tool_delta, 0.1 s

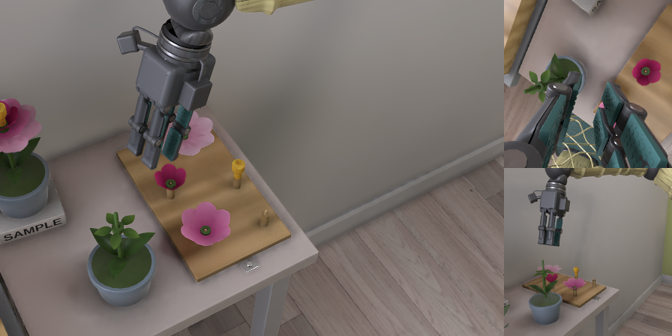R -76 746 645, -24 95 -19, 66 30 69, 25. Camera 951, 6 77 63, 100 -7 0

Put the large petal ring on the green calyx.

R511536501516502504500
